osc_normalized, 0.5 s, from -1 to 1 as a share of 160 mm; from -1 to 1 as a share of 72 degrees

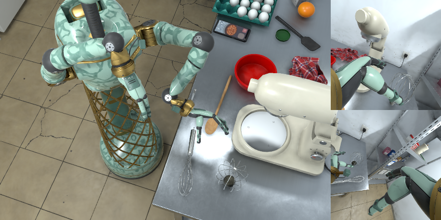R 379 14 1332, 0 0 -100, 100 0 0, 81, tips 13 -10 103, 18 89 104, 3 90 105. L 501 206 1115, 91 -13 -40, -17 -98 -6, 81, tips 13 10 103, 20 -89 104, 5 -89 105. Camera 866 -111 2273, -41 17 -90, 45 89 -3

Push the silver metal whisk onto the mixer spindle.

[0.003, -0.002, -0.318, 0.000, 0.000, 0.000, -1.00, 0.000, 0.000, 0.000, 0.000, 0.000, 0.000, 0.000, 0.000, 0.000, 0.006, 0.000, -0.320, 0.000, 0.000, 0.000, -1.00, 0.000, 0.000, 0.000, 0.000, 0.000, 0.000, 0.000, 0.000, 0.000]
